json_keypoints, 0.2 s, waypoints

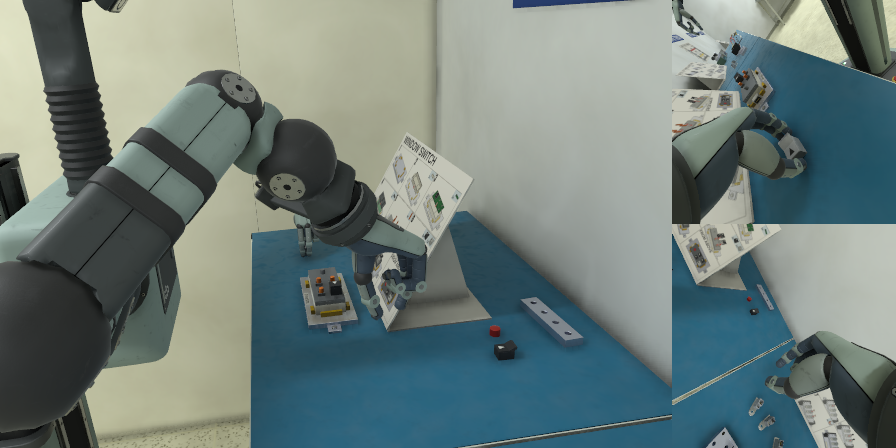R 399 -262 233, 1 0 -100, 94 33 1, 8, tips 12 25 105, 13 54 105, 5 36 62, -8 34 55. L 365 437 16, -1 0 -100, -1 100 0, 35, tips 12 -15 105, 20 -63 105, 5 -63 105, -8 -34 55. Base. Camera 279 -763 517, 13 93 -35, 99 -16 -6
{"right": {"points": [397.9, -261.8, 352.7, 386.0, -266.2, 232.6, 412.4, -256.9, 232.9], "thumb": [12.4, 24.5, 104.9], "index": [13.0, 53.9, 105.3], "middle": [5.1, 36.4, 61.9], "ring": [-8.2, 33.8, 55.1]}, "left": {"points": [365.8, 436.4, 136.0, 364.8, 464.2, 16.0, 365.3, 409.0, 15.9], "thumb": [12.4, -15.3, 104.8], "index": [19.7, -63.2, 105.4], "middle": [5.4, -62.8, 105.4], "ring": [-8.1, -34.0, 55.2]}, "base": [0.0, 0.0, 0.000]}

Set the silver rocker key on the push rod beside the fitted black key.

{"right": {"points": [397.7, -262.0, 352.8, 385.9, -266.2, 232.6, 412.1, -256.9, 232.9], "thumb": [12.6, 24.6, 104.9], "index": [12.9, 53.6, 105.3], "middle": [5.1, 36.5, 62.1], "ring": [-8.2, 33.7, 54.9]}, "left": {"points": [365.8, 436.5, 136.0, 364.9, 459.8, 16.1, 365.3, 413.6, 16.0], "thumb": [12.4, -20.3, 104.8], "index": [19.7, -58.1, 105.4], "middle": [5.4, -57.8, 105.4], "ring": [-8.1, -34.0, 55.3]}}
